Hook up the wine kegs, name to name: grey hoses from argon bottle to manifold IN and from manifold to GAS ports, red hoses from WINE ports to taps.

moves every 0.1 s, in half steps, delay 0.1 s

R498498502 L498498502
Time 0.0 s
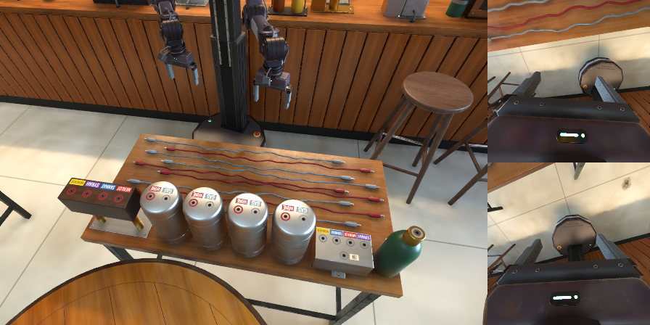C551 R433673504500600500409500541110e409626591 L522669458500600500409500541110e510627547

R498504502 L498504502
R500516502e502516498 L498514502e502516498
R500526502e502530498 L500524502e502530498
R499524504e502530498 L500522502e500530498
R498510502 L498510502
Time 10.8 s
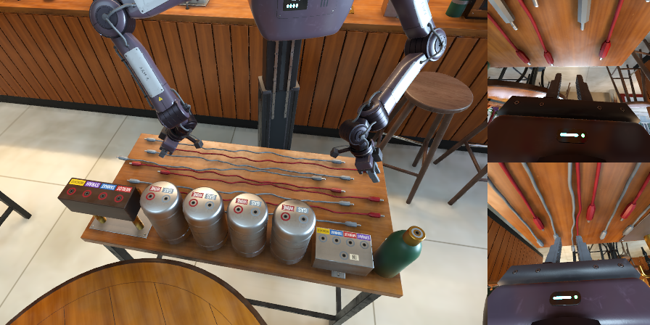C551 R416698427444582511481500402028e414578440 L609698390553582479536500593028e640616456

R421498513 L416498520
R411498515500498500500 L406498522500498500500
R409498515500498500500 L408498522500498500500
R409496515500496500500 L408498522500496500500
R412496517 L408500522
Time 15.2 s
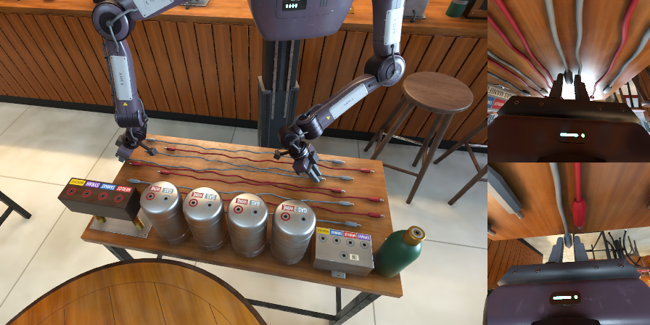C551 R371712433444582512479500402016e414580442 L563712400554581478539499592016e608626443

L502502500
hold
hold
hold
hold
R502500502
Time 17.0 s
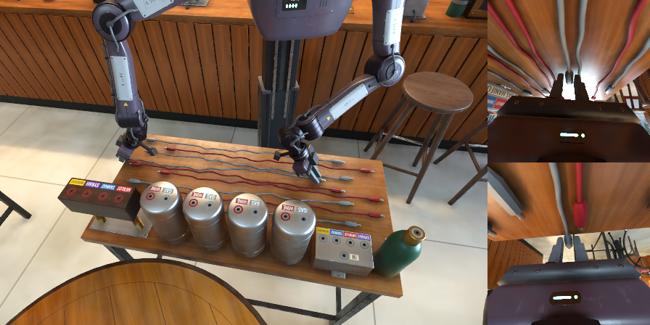C551 R371712434444582512479500402020e414580442 L563712399553582478539500592020e608626443

R502502502 L502510502
hold
hold
hold
hold
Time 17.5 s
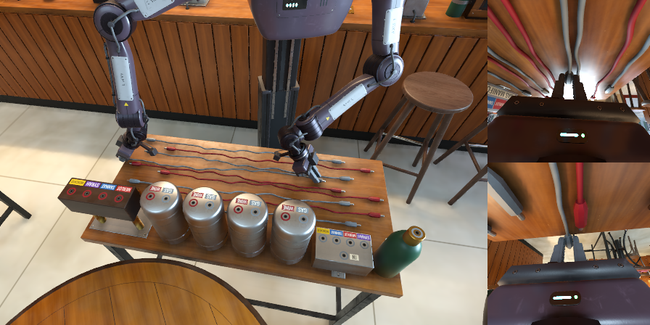C551 R371713434444582512479500402015e414581442 L563712399554581478539499592015e607626443

L500500498
L500490498
L498490490
L495494485
L494502489
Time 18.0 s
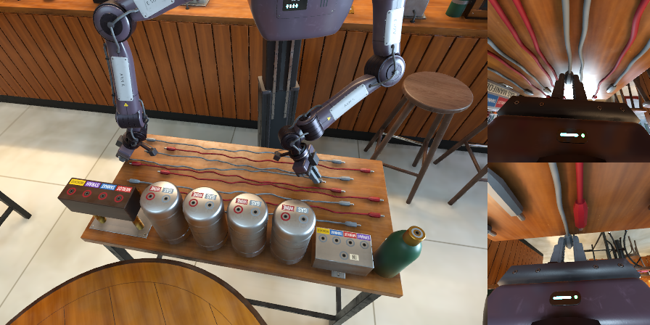C551 R371713434444582513478500402015e414581442 L562711397553582478539500592015e607626442

R502502502500500498510 L498508498500500500510
R502502502500500500505 L500506502498500502505
hold
L502500502500500500500
hold
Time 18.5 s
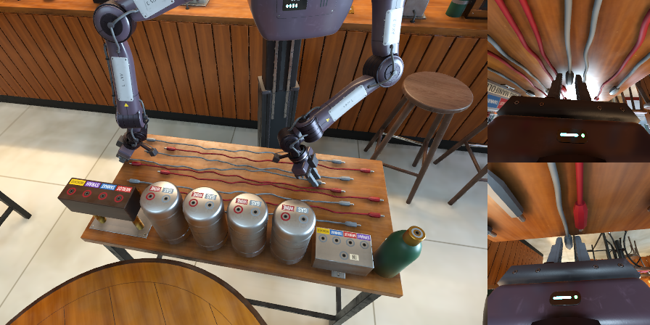C551 R371713433444582513479500402020e414581442 L562712396553582478539500592025e606626442

R501498504
hold
L500504502
R500500502 L500510502
hold
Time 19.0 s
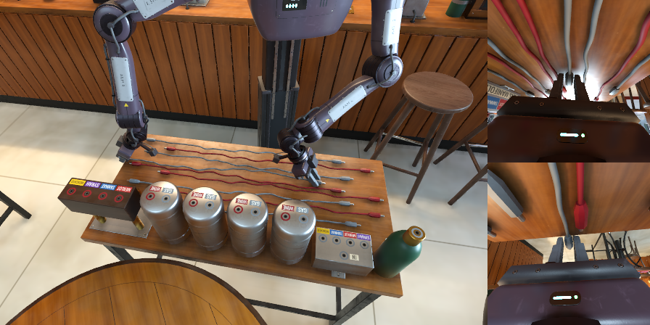C551 R371713434444582513479501402020e414581442 L562713396553582478539500592020e606626442

L502504502
hold
R502500502500500498480 L502504502500500500480
hold
hold
hold
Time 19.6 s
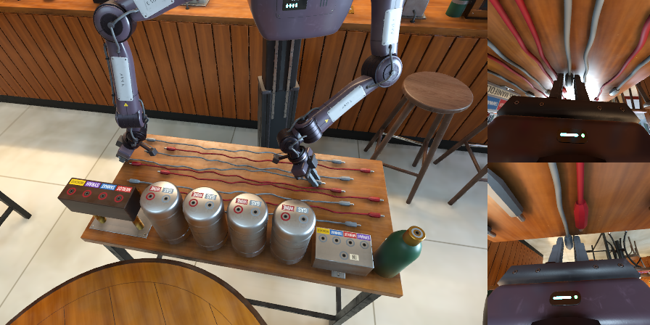C551 R371713434444582513479500402021e414581442 L562713396553582478539500592020e605626441

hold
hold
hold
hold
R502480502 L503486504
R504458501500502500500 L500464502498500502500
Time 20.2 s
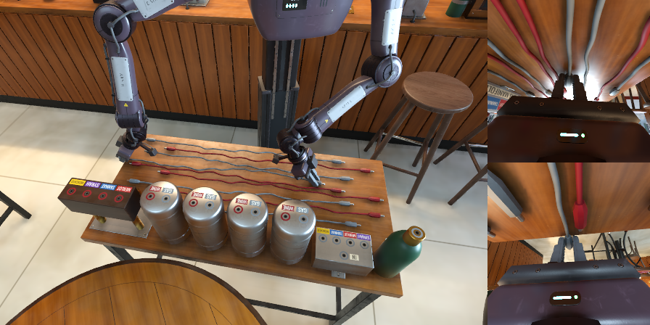C551 R371713433444582512479500402015e414581442 L562713396553582478539500592015e605626441

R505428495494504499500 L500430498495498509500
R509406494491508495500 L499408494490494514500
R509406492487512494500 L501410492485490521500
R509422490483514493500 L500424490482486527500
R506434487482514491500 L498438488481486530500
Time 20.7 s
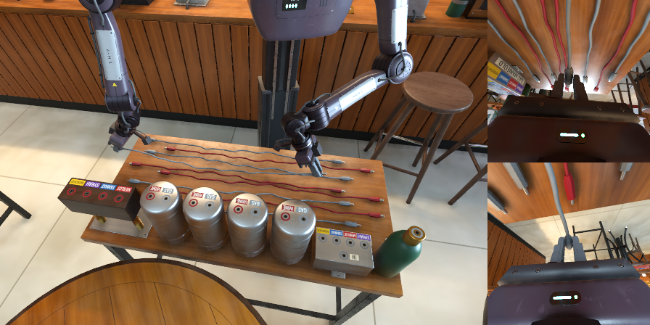C551 R372694432447584510473495404015e410561446 L561695395545585474535510593013e616625445

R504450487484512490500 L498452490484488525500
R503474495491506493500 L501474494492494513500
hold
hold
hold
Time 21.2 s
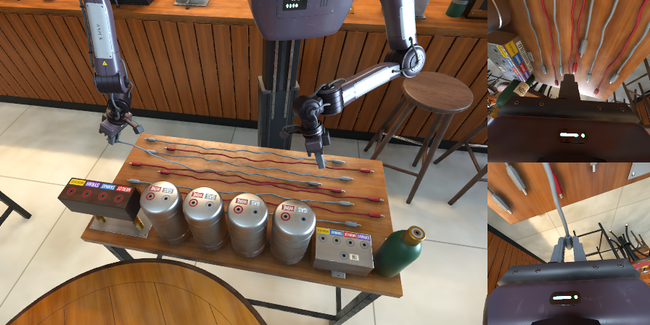C551 R373684430453588505465487407015e409549449 L561685392532589468524525594000e624623448

R502498502
L503502504500500500523
L503512504503502495500
L501528506508504488500
L497550507513508480500
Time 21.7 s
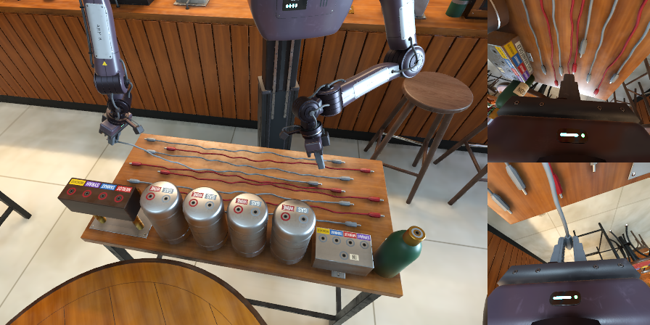C551 R373684430453588505465487407015e409549449 L561686392533589469525524594000e623623448

R500498502 L495566509516512473500
L495574509517512471500
L498572511516512475500
L501556508510508484500
L503538504
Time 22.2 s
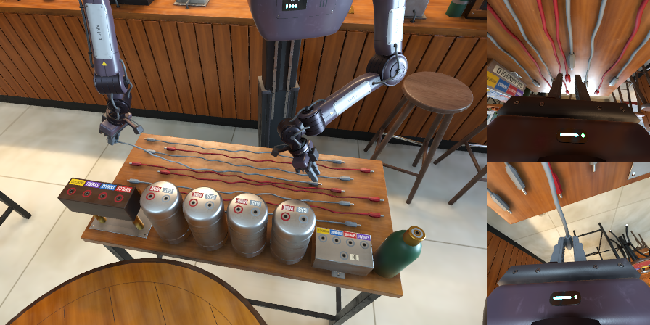C551 R373684430453588505465487407015e409549449 L559704394551583477537503593023e608626442

L502528502502500500500
L503520504
L504510512
L505504515
L506504513
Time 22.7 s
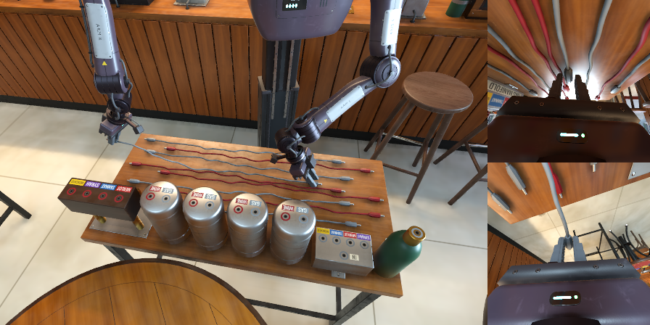C551 R373684430453588505465487407015e409549449 L560711395553582478538500592023e604626441

L505506507
L503508504
L500508502
hold
L502500502
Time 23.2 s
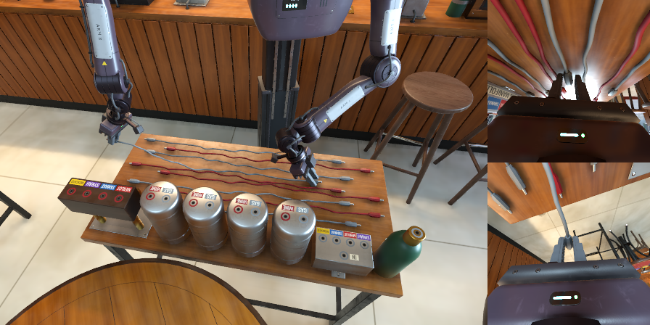C551 R373684430453588505465487407015e409549449 L560713397553582478538500592023e604626442

L502500502500500500477
hold
hold
hold
hold
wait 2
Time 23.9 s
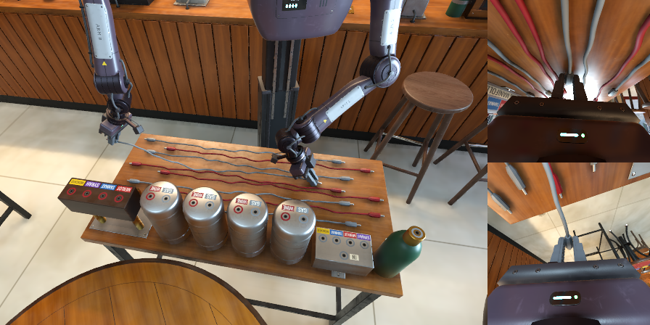C551 R373684430453588505465487407015e409549449 L560713397553582478538500592015e604626441

hold
R502480502 L501482504
R504458501 L500460502498500500500
R508432497498504500500 L499430496493502505500
R509416492496510499500 L497408492490502512500
R508416488496514499500 L498406488483504521500
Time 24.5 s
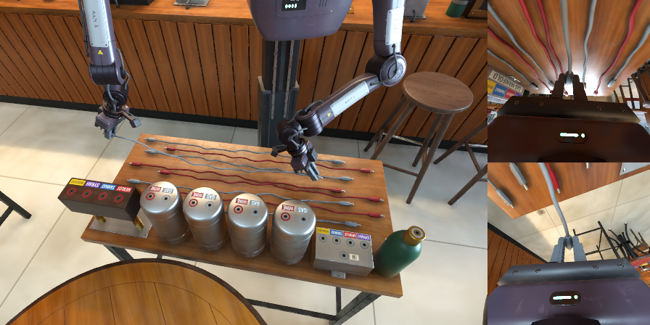C551 R374673429453588505463486408015e410542451 L559702396550583475539504592015e609626442

R508428487496518499500 L498414486478504526500
R508444485494520499500 L498426486478504528500
R507454483492520501500 L496438487479504530500
R506462485492520501500 L495446485479504532500
R506464485492520499500 L497448484481504532500
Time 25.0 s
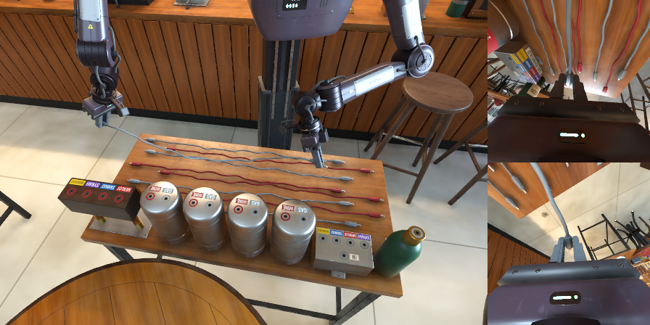C551 R376656424455589508446480418015e414529458 L558680392524586455537534586015e630618442

R507466483490522500500 L499448484483504533500
R509468480488522500500 L497448484486504535500
R509468478486522500500 L497448480488504535500
R508468476486520498500 L498446478488502535500
R509470472486520498500 L498444476488502537500
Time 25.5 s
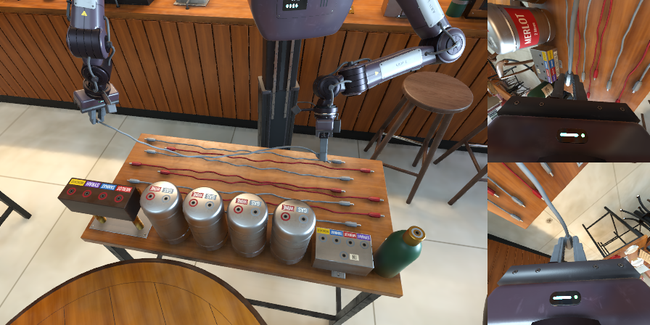C551 R377648418457590507432473432015e415527460 L557667387498583445527554580015e643609442

R511472472486520500500 L497444472490502536500
R513472467484520499500 L497444470494500536500
R512472463482518499500 L499444468496498537500
R514474461480516499500 L498446466498496537500
R515474459479516497500 L498448462500496536500
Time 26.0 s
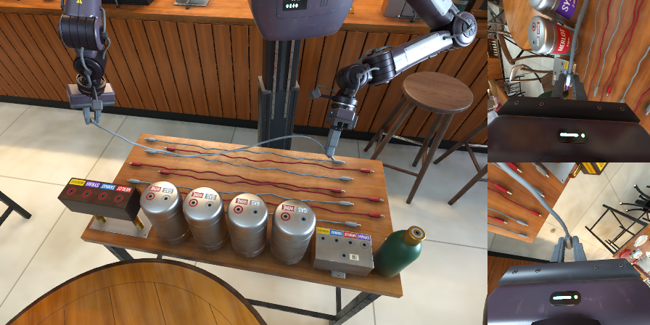C551 R380640409459591501421464451015e415527463 L556652378471574439505565576015e652603451

R519474454479516497500 L499452460502494538500
R520476452479514497500 L501454457502492538500
R522478450477512496500 L501458455504490536500
R524480449477510496500 L500460453508488533500
R526480447477508496500 L500464451510486533500
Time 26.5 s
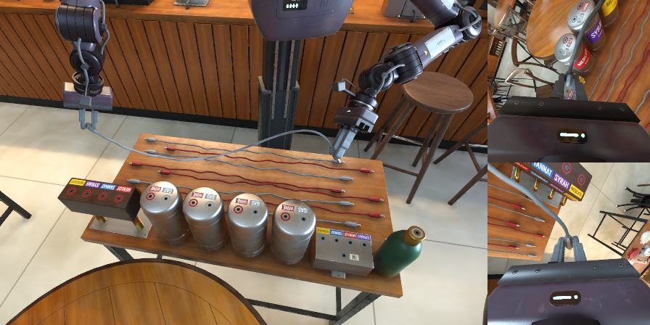C551 R385634395461591488414459470015e415528465 L556639366452562438477559577015e655600452

R525482445477508494500 L502468451509484531500
R525482443475506494500 L504472449511482531500
R527484445477504494500 L504476449511480529500
R531486444476502492500 L504480449513476526500
R531488442476502492500 L505482448512474524500
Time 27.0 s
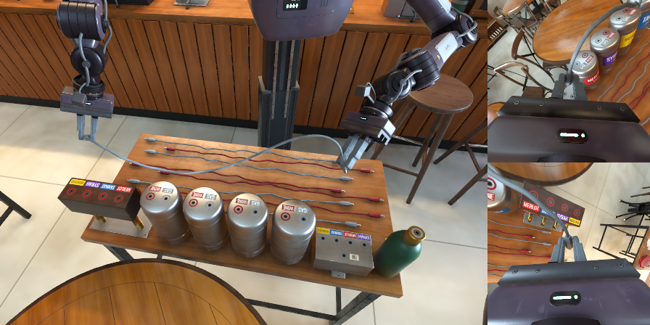C551 R392630379465589470410459484015e414531465 L556632351446554435449541576015e651603448

R535490445478502490500 L508484450512474522500
R542490446478500490500 L509488456514472520500
R549490451478498490500 L511490460514470520500
R555492454478498490500 L512490463513470518500
R565492455480498487500 L514490465513470516500
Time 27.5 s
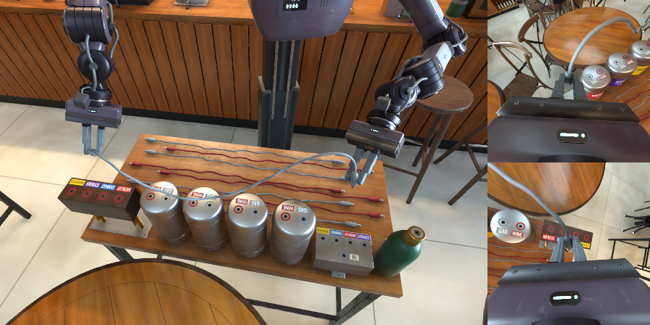C551 R404628362474583450406466493015e412535464 L558628337455553428422517561015e643609441

R577492453480498487500 L519490466511468514500
R589492451477496486500 L523492466510470511500
R600494453477494484500 L525494469510472509500
R604494458477494484500 L526494473507476507500
R607496462479494483500 L527494477505482505500
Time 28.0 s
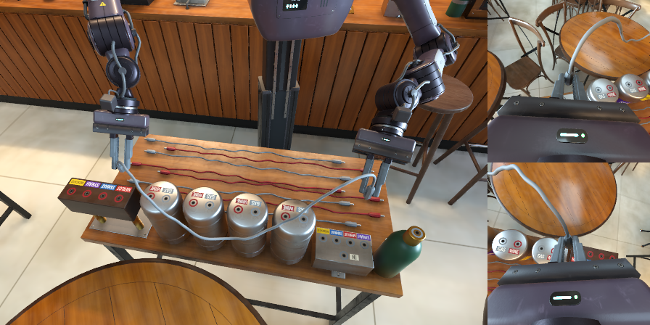C551 R426627350486575435403478495015e411540460 L563627328468556423409504540015e637611437

R608496466481492483500 L530494483505486503500
R608496470483494485500 L528496485502490502500
R609498472488494488500 L528498487500494502500
R609498473488494490500 L529498489
R609498475490496489500 L529498493
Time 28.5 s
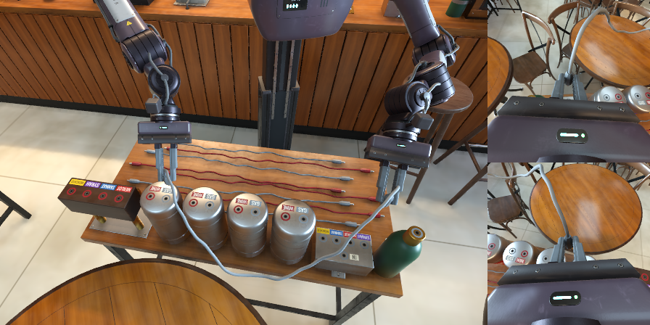C551 R459627339501564424401491492015e409554447 L571626322475557422405500531015e636611436

R610498477492496491500 L530498495
R608498478493496493500 L530500495
R606498480493496493500 L528500497e512490498
R608498482495498495500e536564425 L528500497
R608500482495498495500 L530500499
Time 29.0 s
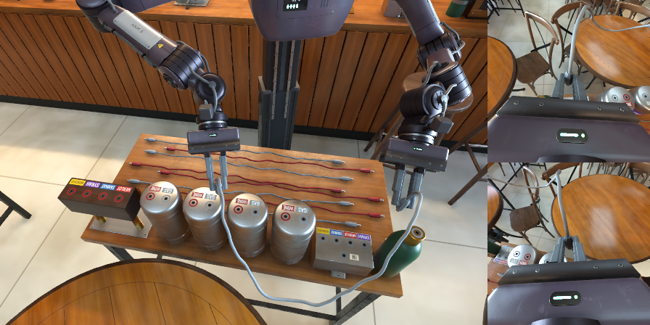C551 R485627333507560420401498489015e413568434 L577627320475557422405500531015e638609436

R608504482 L530500499
R607510484497498496500 L528502499
R607510484 L528504499
R605516484e576548432 L528504499
R603520485e580536434 L526506500
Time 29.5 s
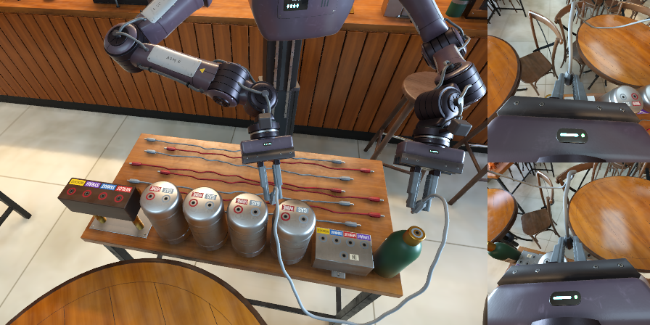C551 R515629328510558419401500488015e428585415 L585628319475557422405500531015e642608438

R603526485 L526508500
R601534485 L526508500
R597540486 L524510500
R591550489 L523512502500498500500
R583558490e587506463 L521514503
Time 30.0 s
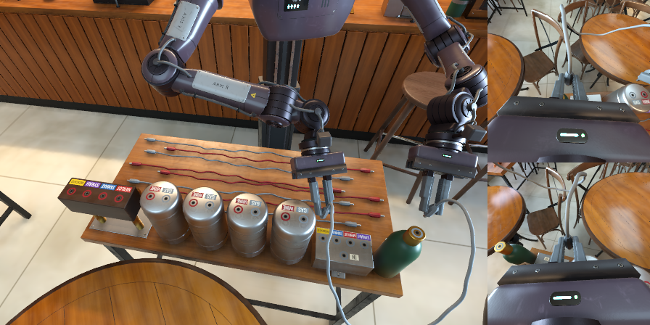C551 R543639323510558419401500488015e451594399 L592631318475557422405500531015e644607440

R576570491e586506471 L519518503
R566578493e584512482 L517520503
R552590497e580518493 L513522504
R540596497e576522503 L511522504
R525596502e567526511 L505522505
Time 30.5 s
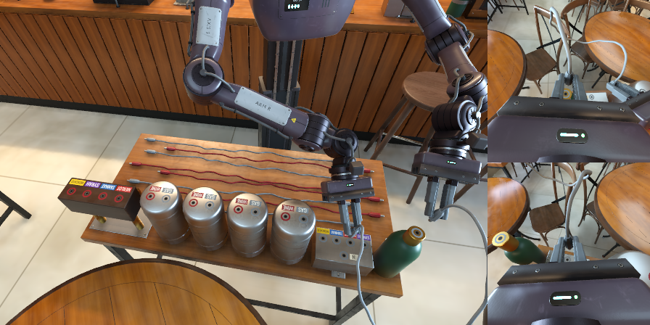C551 R562661320510557419401499488015e474597393 L598637319475557422405500530015e645607443

R513586504e555526515 L501522506
R503566506 L499516504
R499540504 L497508505
R495518505 L497502505
hold
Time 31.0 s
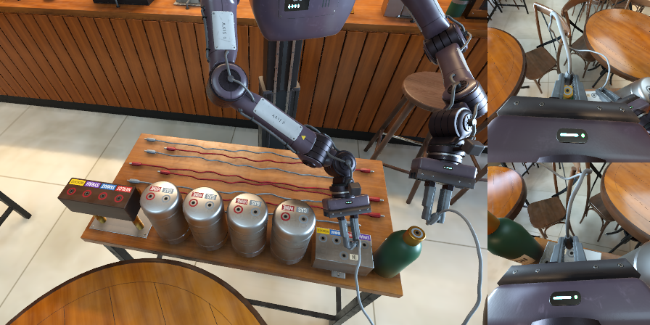C551 R565679321510557419401500488015e486602396 L599641319475557422405500530015e645608445

L498498502
hold
hold
R498498500
L496496503
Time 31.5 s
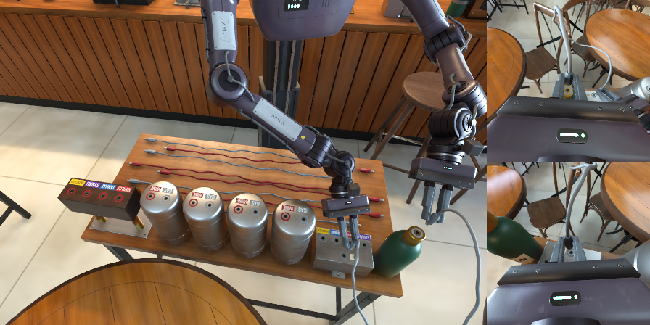C551 R565679321510558419401500488015e486602396 L599642319475557422405500530015e645608445

L494496503
hold
L496496503
hold
hold
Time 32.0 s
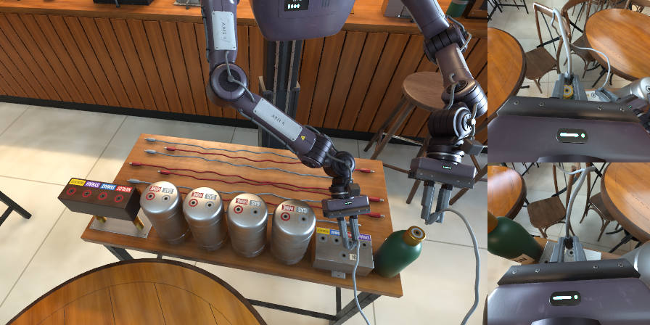C551 R565679320510558419401500488015e486602396 L598641319475557422405500530015e645608445

hold
hold
hold
hold
hold
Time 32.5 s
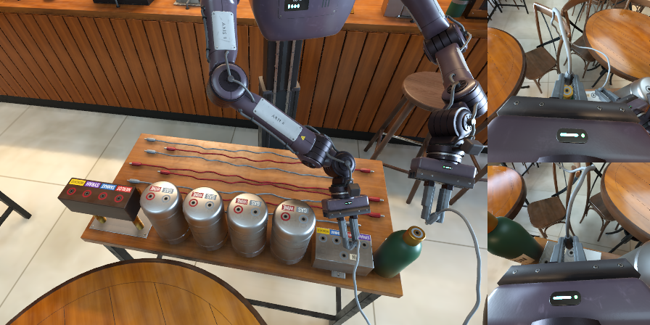C551 R565679320510558419401500488015e486602396 L598641319475557422405500530015e645608445

hold
R496514503 L498518502
R494530503 L499536504
R495534505 L499540504
R497530505 L498532502
R498524502 L496524503
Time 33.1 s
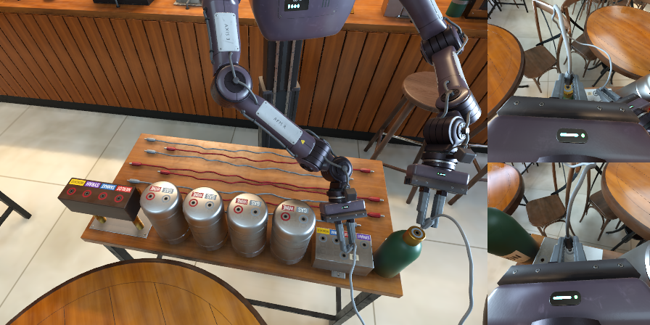C551 R565685321510557419401500488015e489604398 L599648319475557422405500530015e644609446

R496518503 L496518503
R498514502 L498514502
R498512502 L498514502
R496516503 L498514502
R497522505 L498516502
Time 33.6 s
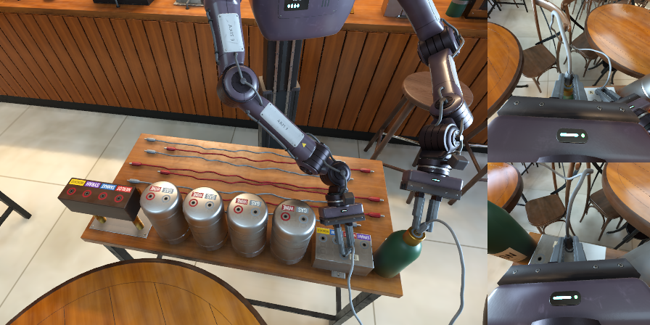C551 R565689320510556418401500488015e493606400 L598653319475557421405500530015e643611446

L499516504
R497516509
hold
hold
R494530511506500501500 L497524509506500497500
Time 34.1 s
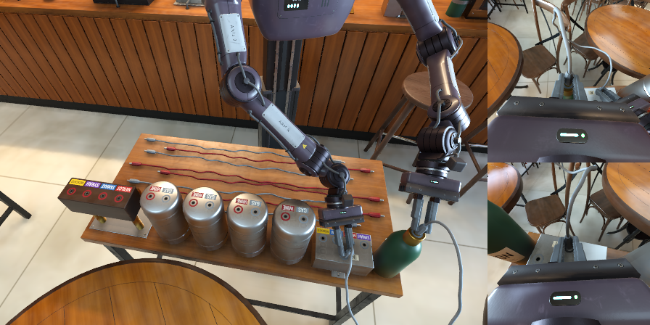C551 R565691320510556418401500488015e495607401 L598654319475556421405500530015e642611446

R490546514508500501500 L498538512
R489554516 L496546515508502499500
R489558516513498506500 L496550515512502498500
R489556516
hold
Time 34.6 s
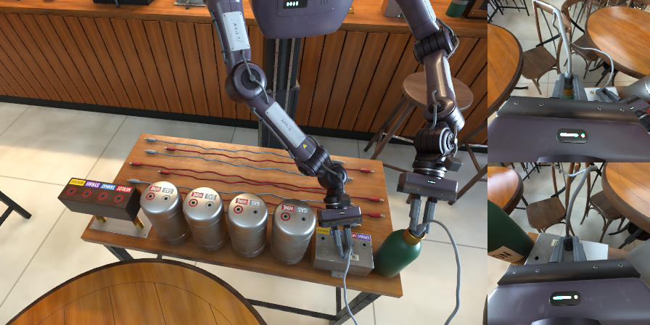C551 R564692320510553416401502489016e498608404 L598656320475554420404501530015e641612446

L498544512
R488548514 L498540512
R493530509515498506500e495496495 L497526507512502498500
R496512503511498506500e490490488 L498508500
R498502500509498505500 L498500500510502498500
